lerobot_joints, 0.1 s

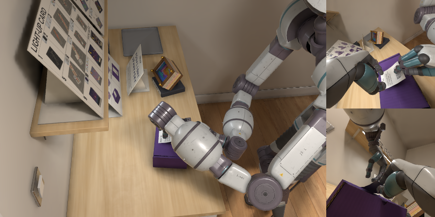R joints 40 13 -70 102 -82 -94 87, 609 51 907, 86 -34 -38, 33 -21 92, 0, tips 22 51 152, 25 68 154, 9 56 79. L joints 65 31 -42 96 78 -83 -42, 683 57 938, 0 0 -100, -4 100 0, 26, tips 21 -35 153, 30 -81 155, 6 -81 154. Torso joints 502. Base. Camera 768 1037 2063, -6 -70 -71, -100 7 1
{"right_j1.pos": 39.6, "right_j2.pos": 12.9, "right_j3.pos": -70.3, "right_j4.pos": 102.1, "right_j5.pos": -82.2, "right_j6.pos": -94.2, "right_j7.pos": 86.6, "right_grip.pos": 0, "right_thumb_x.pos": 22.1, "right_thumb_y.pos": 51.2, "right_thumb_z.pos": 151.6, "right_index_x.pos": 25.0, "right_index_y.pos": 67.6, "right_index_z.pos": 153.8, "right_middle_x.pos": 8.7, "right_middle_y.pos": 55.7, "right_middle_z.pos": 79.0, "left_j1.pos": 64.8, "left_j2.pos": 30.8, "left_j3.pos": -42.1, "left_j4.pos": 96.3, "left_j5.pos": 78.1, "left_j6.pos": -83.1, "left_j7.pos": -42.4, "left_grip.pos": 22, "left_thumb_x.pos": 21.4, "left_thumb_y.pos": -34.8, "left_thumb_z.pos": 153.1, "left_index_x.pos": 29.7, "left_index_y.pos": -81.2, "left_index_z.pos": 154.7, "left_middle_x.pos": 5.7, "left_middle_y.pos": -81.1, "left_middle_z.pos": 154.4, "t1.pos": 501.9, "forward.pos": 0.0, "left.pos": 0.0, "turn_left.pos": 0.0}

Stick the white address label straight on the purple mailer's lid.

{"right_j1.pos": 39.6, "right_j2.pos": 12.8, "right_j3.pos": -70.4, "right_j4.pos": 102.1, "right_j5.pos": -82.2, "right_j6.pos": -94.2, "right_j7.pos": 86.6, "right_grip.pos": 0, "right_thumb_x.pos": 23.7, "right_thumb_y.pos": 56.9, "right_thumb_z.pos": 149.7, "right_index_x.pos": 24.9, "right_index_y.pos": 63.5, "right_index_z.pos": 152.8, "right_middle_x.pos": 8.6, "right_middle_y.pos": 55.7, "right_middle_z.pos": 79.6, "left_j1.pos": 64.3, "left_j2.pos": 29.0, "left_j3.pos": -43.9, "left_j4.pos": 94.3, "left_j5.pos": 76.3, "left_j6.pos": -82.2, "left_j7.pos": -44.1, "left_grip.pos": 22, "left_thumb_x.pos": 21.5, "left_thumb_y.pos": -34.7, "left_thumb_z.pos": 153.1, "left_index_x.pos": 29.7, "left_index_y.pos": -81.4, "left_index_z.pos": 155.2, "left_middle_x.pos": 5.6, "left_middle_y.pos": -81.2, "left_middle_z.pos": 154.4, "t1.pos": 501.9, "forward.pos": 0.0, "left.pos": -0.2, "turn_left.pos": 0.0}
